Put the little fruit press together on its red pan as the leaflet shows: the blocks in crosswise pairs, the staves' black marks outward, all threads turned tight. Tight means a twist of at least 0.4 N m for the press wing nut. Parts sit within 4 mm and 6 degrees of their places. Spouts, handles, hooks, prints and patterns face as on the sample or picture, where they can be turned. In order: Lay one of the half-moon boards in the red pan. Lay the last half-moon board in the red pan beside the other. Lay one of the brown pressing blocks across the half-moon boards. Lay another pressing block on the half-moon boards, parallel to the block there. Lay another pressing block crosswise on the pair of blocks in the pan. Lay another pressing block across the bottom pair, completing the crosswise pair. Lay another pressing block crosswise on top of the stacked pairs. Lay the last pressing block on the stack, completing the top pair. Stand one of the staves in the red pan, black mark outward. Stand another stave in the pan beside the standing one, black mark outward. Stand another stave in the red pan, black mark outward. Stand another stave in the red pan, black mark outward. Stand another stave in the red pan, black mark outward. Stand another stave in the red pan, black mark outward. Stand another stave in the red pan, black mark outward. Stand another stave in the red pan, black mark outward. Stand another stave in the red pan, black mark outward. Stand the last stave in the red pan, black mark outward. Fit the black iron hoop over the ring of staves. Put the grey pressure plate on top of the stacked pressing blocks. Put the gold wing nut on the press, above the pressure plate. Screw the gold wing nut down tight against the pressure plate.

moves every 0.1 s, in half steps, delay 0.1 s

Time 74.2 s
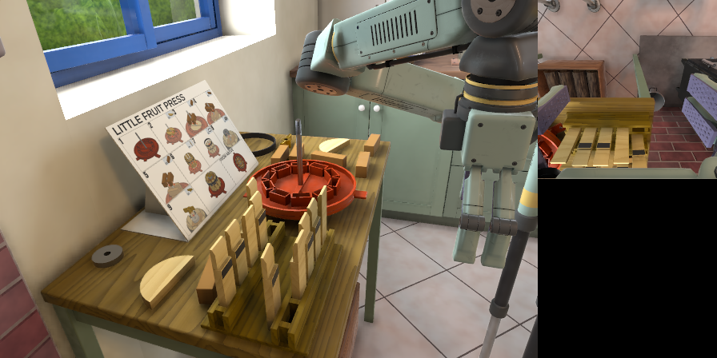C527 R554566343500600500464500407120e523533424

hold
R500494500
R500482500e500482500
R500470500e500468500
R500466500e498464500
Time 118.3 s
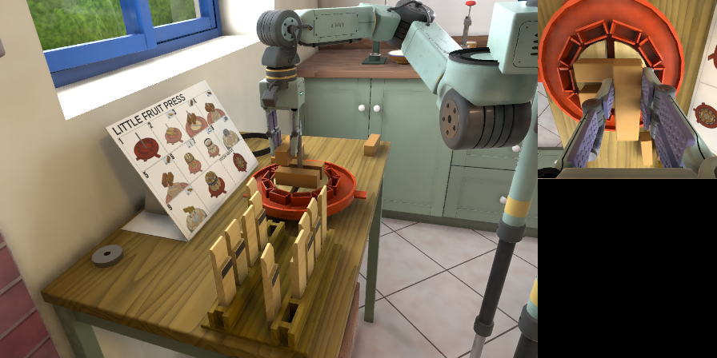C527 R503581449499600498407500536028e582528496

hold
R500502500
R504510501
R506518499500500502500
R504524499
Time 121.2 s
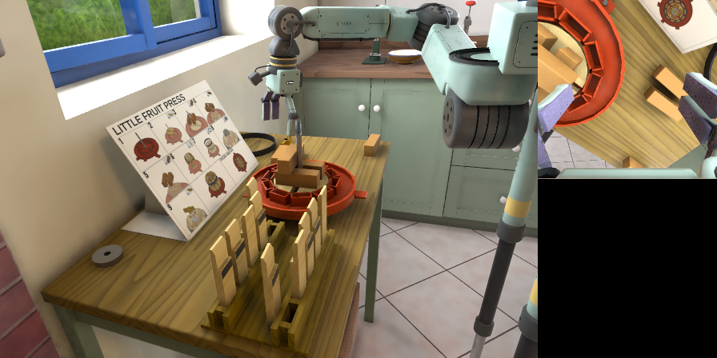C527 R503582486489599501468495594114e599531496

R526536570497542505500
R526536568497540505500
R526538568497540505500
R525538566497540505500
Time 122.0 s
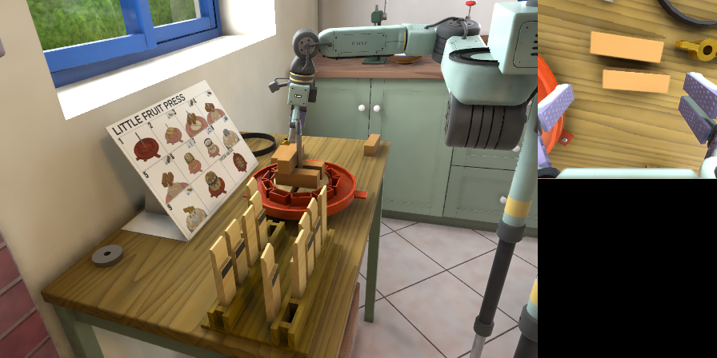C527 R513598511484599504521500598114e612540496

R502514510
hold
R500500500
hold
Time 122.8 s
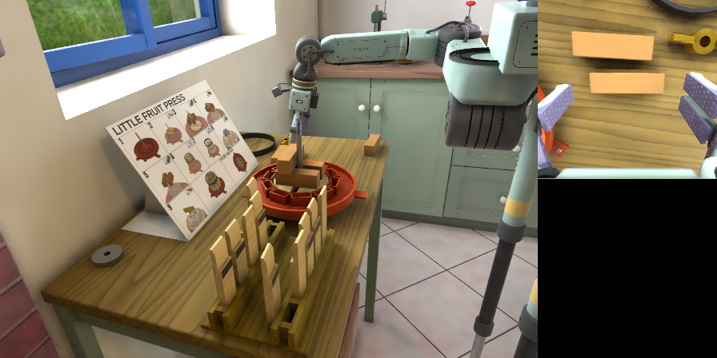C527 R513603513484599504525500597114e612542496

R500548500
R500542500500502500500
R500530500502502500460
R500518498500500500460
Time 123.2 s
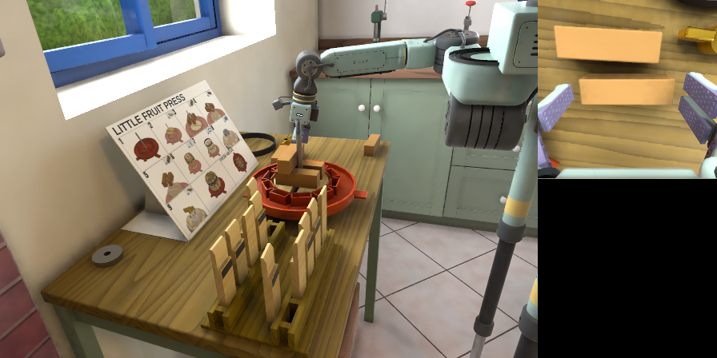C527 R513611513484599504525500597113e612546497

R500508500500500500460
R500504500500500500460
R500502500500500500460
R500502500500500500490
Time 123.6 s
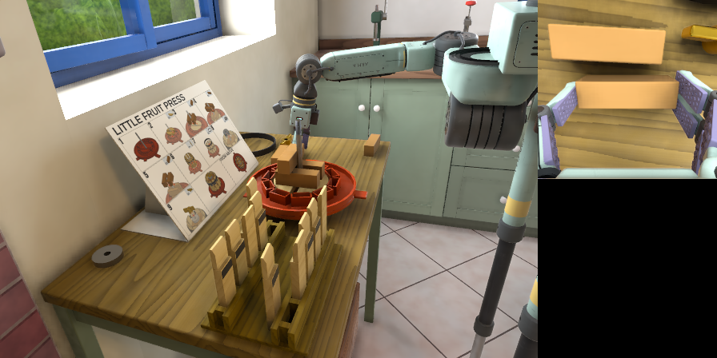C527 R513612512484599504525500597099e612547497

R500502500500500500490
R500502500500500500490
hold
hold
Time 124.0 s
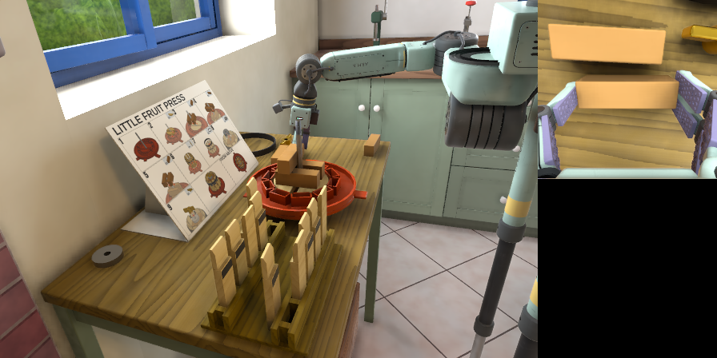C527 R513612512484599504525500597099e612547497

hold
R503484495
R507464488
R521442470500502502500
R535434450500504500500
R541430436500504500500
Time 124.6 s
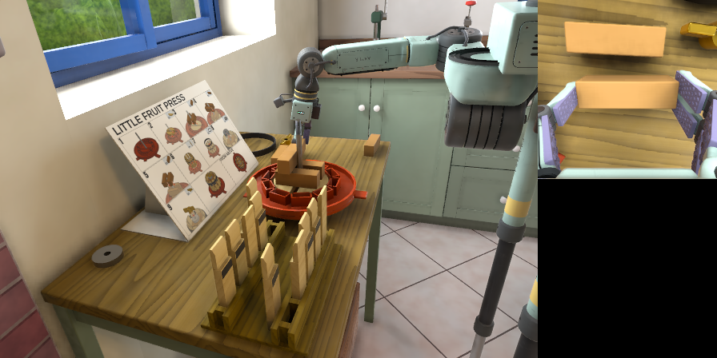C527 R516604508483598505526500597099e617541494

R541436428500504498500
R538442422498504499500
R533444417498504500500
R523448412498504500500
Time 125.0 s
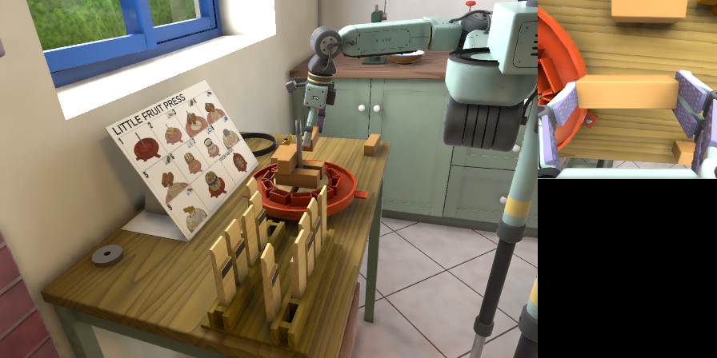C527 R524591493483598506529499596099e625533489

R516454407500504498500
R503462400500506498500
R491472399
R478482398498504500500e449490519
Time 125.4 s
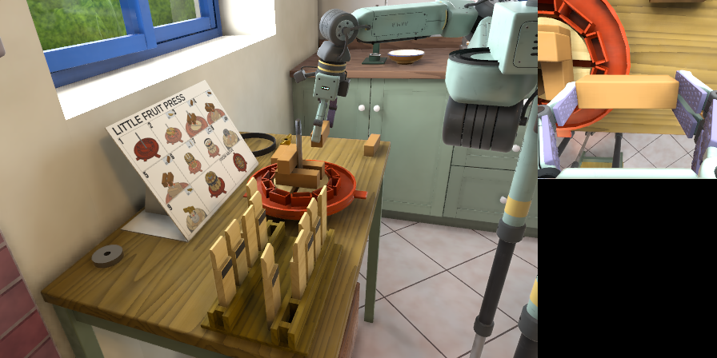C527 R526582474484598507533499594099e624524487

R469492403498504500500e429504530
R463500412498504500500e419506531
R466506430e420510527
R475510449498502500500e438514522
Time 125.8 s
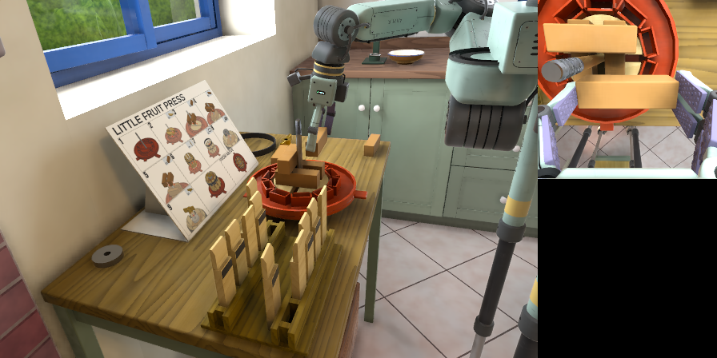C527 R520581455484598507535499594099e609525492

R486514470
R495510489
hold
hold
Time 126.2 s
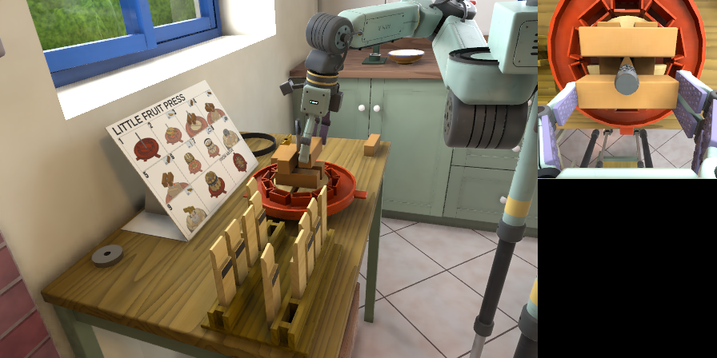C527 R518583449484598506536500593099e604526494

R498508500
R496518501
R496524501
R498522500
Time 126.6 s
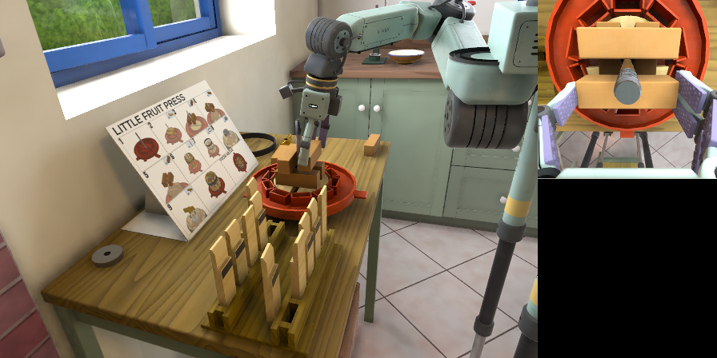C527 R517586450484598506536500593099e603527494

R500516498
R500510500502500500513
hold
hold
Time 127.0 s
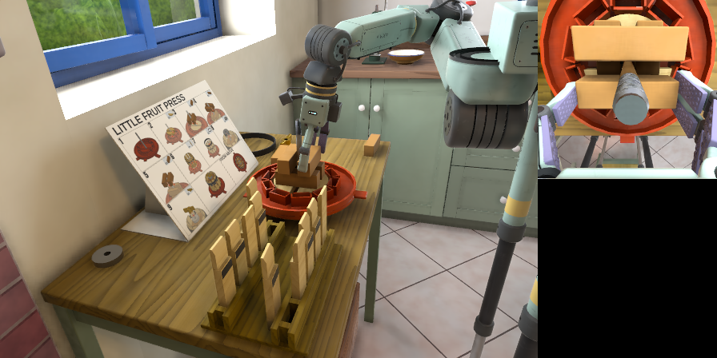C527 R517589449484598507536499593104e602528495

R500500500
hold
hold
R500478500
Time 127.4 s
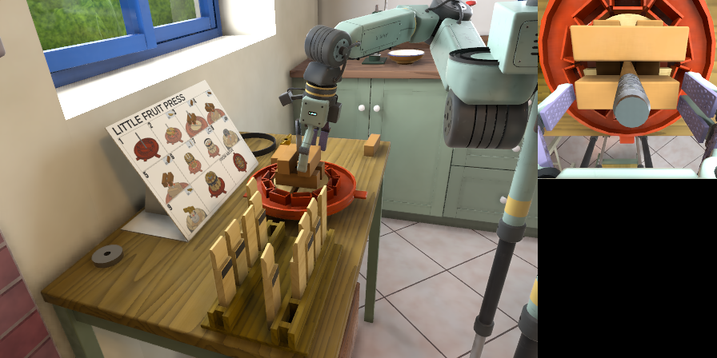C527 R517589449484598507536499593112e602527495

R503458505
R522456529498502499500
R543470557497502495503
R559492578497502495500
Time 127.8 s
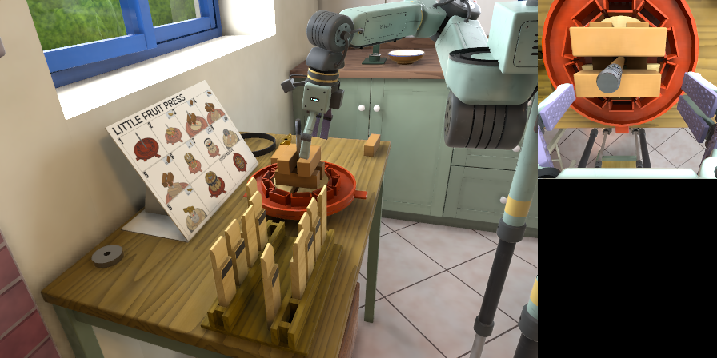C527 R521581455485599506537500593112e610528493

R565510587499502494500
R568518588499504494500
R569520592498504492500
R568520590498502492500
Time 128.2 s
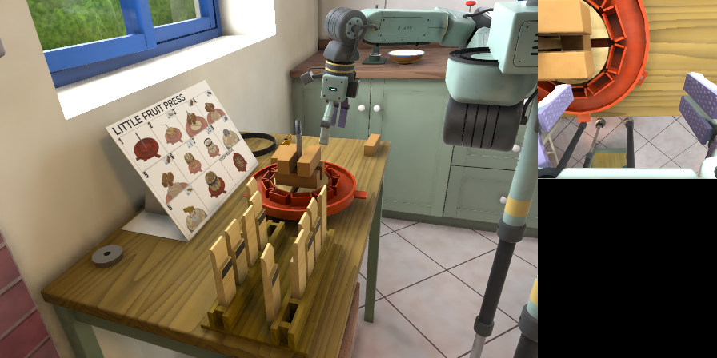C527 R535584473489599504539500592115e629537488

R569520592499502494500
R569520592499504494500
R566520590499504494500
R566520590499502494500
